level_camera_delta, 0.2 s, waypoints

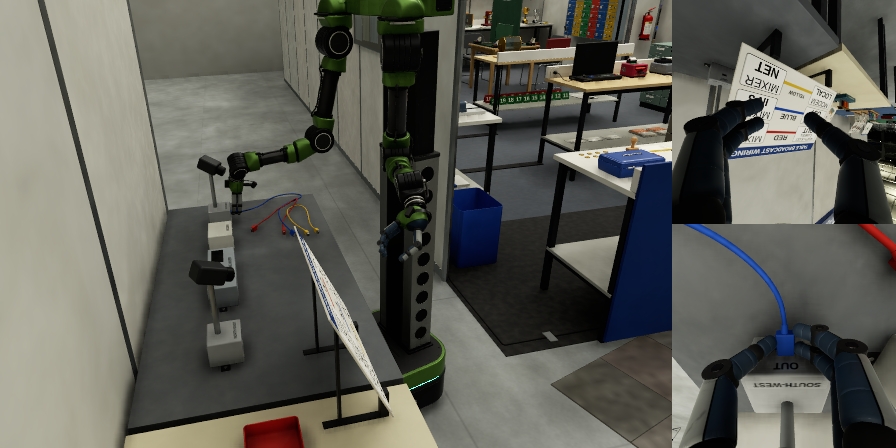R -451 849 1991, -12 99 0, 27 3 -96, 17, tips 0 -16 145, 12 18 147, -12 18 147. L 133 669 1231, -53 57 -63, 77 0 -64, 44, tips 0 31 145, 12 -30 146, -12 -30 147. Base. Camera 899, -1 42 91, 100 3 0

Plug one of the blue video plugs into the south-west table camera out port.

R501495500500500500506t500497500i500503500m500503500 L500500500500500500501t500500500i500500500m500500500 B500500500
